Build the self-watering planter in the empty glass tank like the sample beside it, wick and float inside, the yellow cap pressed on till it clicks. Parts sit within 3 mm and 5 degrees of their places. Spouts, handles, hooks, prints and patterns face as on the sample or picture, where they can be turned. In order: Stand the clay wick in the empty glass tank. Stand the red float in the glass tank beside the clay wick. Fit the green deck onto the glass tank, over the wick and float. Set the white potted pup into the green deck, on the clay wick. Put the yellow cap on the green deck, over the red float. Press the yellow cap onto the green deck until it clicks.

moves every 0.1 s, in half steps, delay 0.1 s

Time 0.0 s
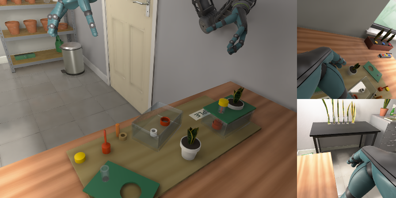C533 R455542399502587451400499495096t515488623i521606624m504606625r487607622e401463433 L570553436421557476455473585096t515512623i521394624m504394625r487393622e594563550

hold
Rm500498500
Ri498500500m500481499r500489501
Ri496500500m500456485r500458494
Ri495500500m502446462r502437467
Rm502461457r503451448
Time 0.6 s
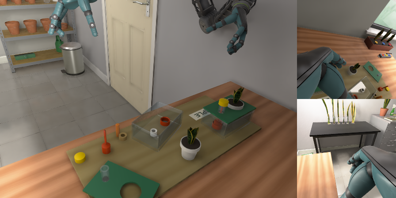C533 R455542399502587451400499495085t515488623i518605624m504570616r487575619e401463433 L570553436421557476455473585096t515512623i521394624m504394625r487393622e594563550

Ri498500500m502484471r502480459
Rr501497481
Rm500499494r500499493
Rt500501500i500499500m500500495r500500495
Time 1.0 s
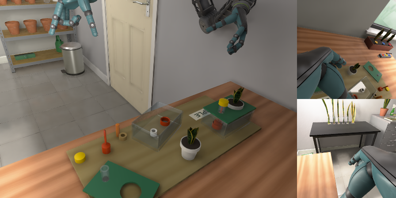C533 R455542399502587451400499495072t515488623i515605624m506544579r490539571e401463433 L570553436421557476455473585096t515512623i521394624m504394625r487393622e594563550

R500502500t500512501i500489501
R502504502t500515501i500487501e512486498
R504506504t500514501i500485501e514482496
Rt500513500i500486500
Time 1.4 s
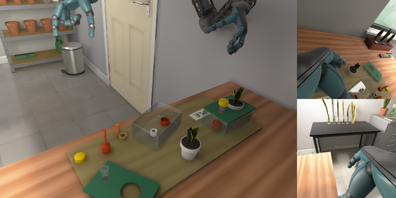C533 R455543400502587450400499495053t515501624i515593625m506544574r490540567e401462433 L570553436421557476455473585096t515512623i521394624m504394625r487393622e594563550

Rt500513500i500487500
Rt500513500i500488500
Rt500511500i500488500
Rt500509500i500495500
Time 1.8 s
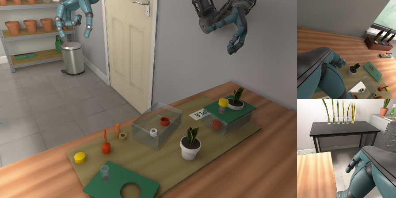C533 R455543400502587451400499495029t515516625i515576625m506544574r490540567e403461432 L570553436421557476455473585096t515512623i521394624m504394625r487393622e594563550

Rt500502500i500496500
R500504502502502496500t500502500
R502512504504504492500t500502499i500496499r500500499e496504502
R506520508506508488500t500501500i500499500e496504500
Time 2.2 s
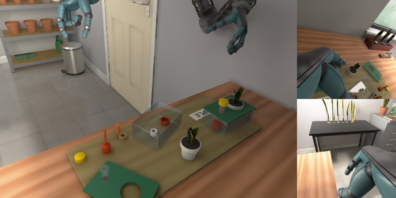C533 R455544400503587451400501495021t515522624i516571625m506544574r490540566e402461432 L570553436421557476455473585096t515512623i521394624m504394625r487393622e594563550

R510526512508510482500t500504499i500496499e496506502
R514532516511514476500t501510498i501490498m500500497r500501498e490512504
R518538520513518472500t500501500i499500500m501500500r500501500e488514504
R521544527515522468500i499504501m500500501r500500501e486518504
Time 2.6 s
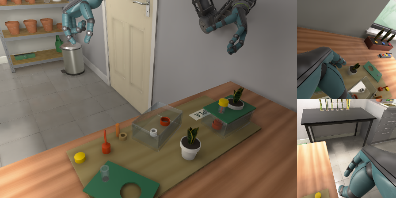C533 R458550403512589456401515504010t516529623i516564624m506544572r490540565e401463433 L570553436421557476455473585096t515512623i521394624m504394625r487393622e594563550

R529546531517526462500t499495501e482520506
R535546533521530459500e480522506
R543544537523536455500e482528506
R551542539525542453500e480528506
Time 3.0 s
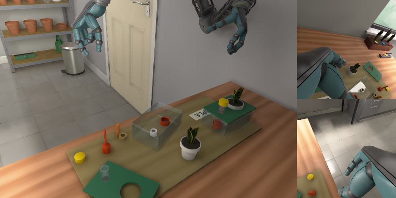C533 R465560410529589464412539527017t515524624i515569625m506544574r490540566e398467434 L570553436421557476455473585096t515512623i521394624m504394625r487393622e594563550

R559538539527548449500e480530508
R567530538529552447500e482532508
R575520534531558447500e480536508
R581512528533564445500e482540508
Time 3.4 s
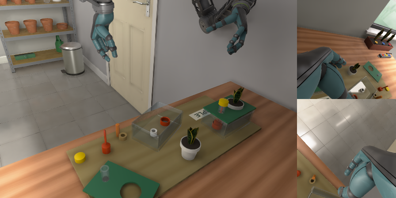C533 R478567417548581466447558562018t515524624i515569625m506544574r490540566e394473435 L570553436421557476455473585096t515512623i521394624m504394625r487393622e594563550

R586502518537568445500e480542508
R586494508541572445500e484542506
R584486496545576445500
R578480482547580445500
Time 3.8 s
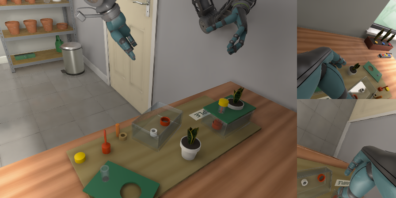C533 R496566420559569459508546588018t515524624i515569625m506544574r490540566e390482436 L570553436421557476455473585096t515512623i521394624m504394625r487393622e594563550

R571478468549582447500
R561478455553582449500
R551480445555584451500
R538486435559586453500
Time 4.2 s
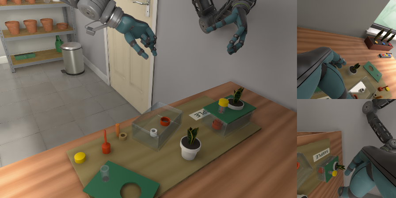C533 R510562412557564448567500574018t515524624i515569625m506544574r490540566e388491437 L570553436421557476455473585096t515512623i521394624m504394625r487393622e594563550

R524494431563588454500
R510506428567588454500e504554502
R498518430569588456500
R488528432571586456500
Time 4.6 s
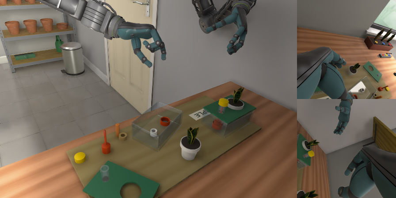C533 R513561398546571447587452511018t515524624i515569625m506544574r490540566e388502438 L570553436421557476455473585096t515512623i521394624m504394625r487393622e594563550

R473544439571586458500e508556506
R465554449565586460500e512554504
R459562461561584463500e514548502
R453570473557580467500e516546502
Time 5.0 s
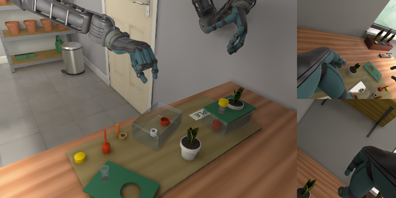C533 R507571386541581458553442438018t515524624i515569625m506544574r490540566e390513439 L570553436421557476455473585096t515512623i521394624m504394625r487393622e594563550

R448576485553576473500e516544504
R448576497547574477500e516544504
R450572509542570481500e518542504
R452570519538566487500e518538502
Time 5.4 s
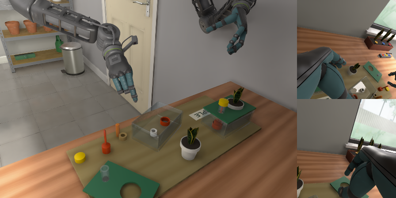C533 R496587384538586467498465406018t515524624i515569625m506544574r490540566e393522439 L570553436421557476455473585096t515512623i521394624m504394625r487393622e594563550

R453566527534560491500e518536504
R457560531528556495500e518532502
R459552533524550499500e516528502
R463542533520544500500e514524502
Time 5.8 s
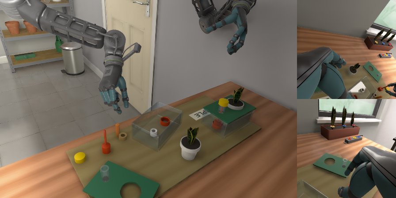C533 R486600390532591473456489411018t515524624i515569625m506544574r490540566e397529440 L570553436421557476455473585096t515512623i521394624m504394625r487393622e594563550

R469536535518538502500e512522504
R473530531514532502500e512518502
R479524528510526502500e510516502
R481518522508520504500e508512502
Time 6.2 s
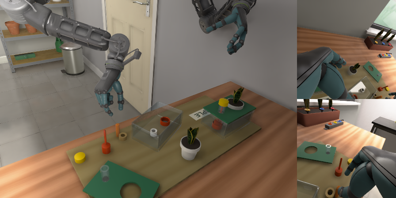C533 R480607397525594476435498424018t515524624i515569625m506544574r490540566e399534441 L570553436421557476455473585096t515512623i521394624m504394625r487393622e594563550

R488512516506514504500e506510500
R494506510504508502500
hold
hold
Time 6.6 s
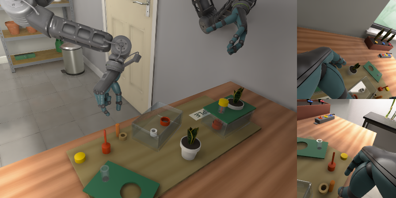C533 R477610401522595477428500430018t515524624i515569625m506544574r490540566e400536441 L570553436421557476455473585096t515512623i521394624m504394625r487393622e594564550

hold
R506512492
R512522482
R517532478
R517538478500502502500
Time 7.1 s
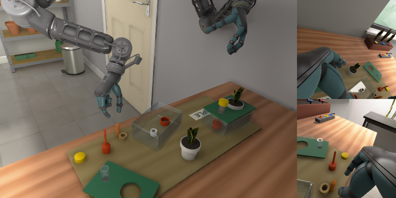C533 R478612399521595477428499431018t515524624i515569625m506544574r490540566e402538441 L570553436421557476455473585096t515512623i521394624m504394625r487393622e594564549

R512536482
R510528488
R504520492
R502516498
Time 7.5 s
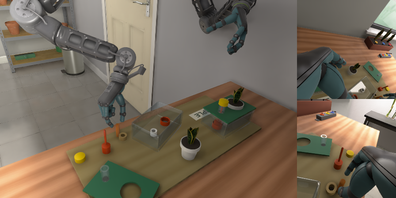C533 R481619395520595477427499431018t515524624i515569625m506544574r490540566e407543442 L570553436421557476455473585096t515512623i521394624m504394625r487393622e594564549

R500510500
hold
hold
hold
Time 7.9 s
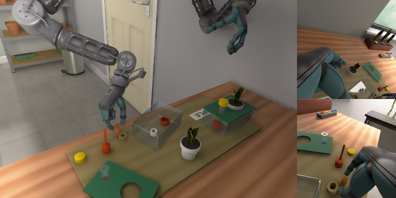C533 R481621395520595477427499431018t515524624i515569625m506544574r490540566e407544442 L570553436421557476455473585096t515512623i521394624m504394625r487393622e594564549

R502500500t500505500i500496500
hold
Ri500496500
Rt500503500i500496500
Rt500503500i500496500
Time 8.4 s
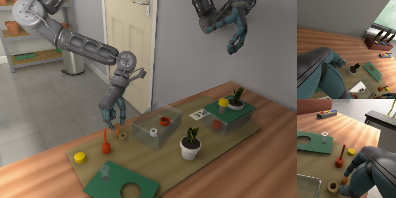C533 R481621395520595477427499431011t515528624i515566625m506544574r490540566e408544442 L570553436421557476455473585096t515512623i521394624m504394625r487393622e594564549

Rt500503500i500495500
Rt500503500i500495500
Rt500503500i501495500
Rt500503500i501495500
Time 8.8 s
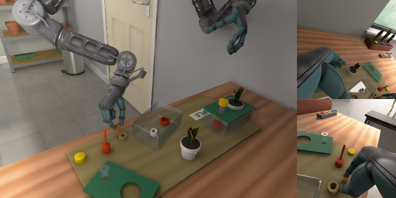C533 R481621395520595477427499431005t515532624i516560625m506544574r490540566e408544442 L570553436421557476455473585096t515512623i521394624m504394625r487393622e594564549

Rt499500500i500499500
Rt500504499i500495498m500500499r500500499
R500502500t501506498i501494497m500500497r500500497
Rt501508498i501493498
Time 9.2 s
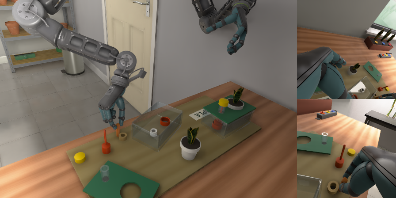C533 R481621395520595477427499431003t515532624i516558626m506544574r490540566e408544442 L570553436421557476455473585096t515512623i521394624m504394625r487393622e594564549

Rt501507498m500500497r500500497
R500496500m500500497r500500497
R500480500m500500497
R500460500500498500500m500500497r500501497
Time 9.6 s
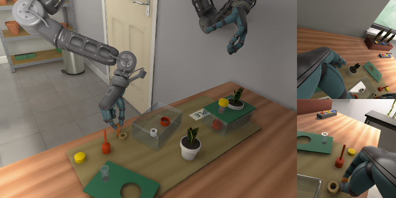C533 R481621395520595477427499431002t515533624i516557626m506544570r490540562e408544442 L570553436421557476455473585096t515512623i521394624m504394625r487393622e594564549

R506432498500492500500e484466484
R520414498500484500500m500500497e487460478
R550412499500476500500e503476476
R580428502500468500500e527502479
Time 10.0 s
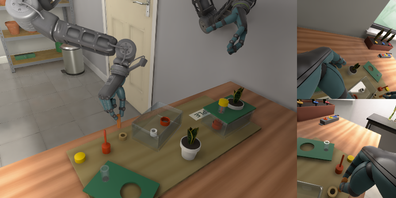C533 R483608395521595478431499427002t515533624i516557626m506544567r490541559e405538439 L570553436421557476455473585096t515512623i521394624m504394625r487393622e594563550

R604460505500466500500e550526483
R610490505500466500500e564536486
R598516504500470500500
R576528504500476500500
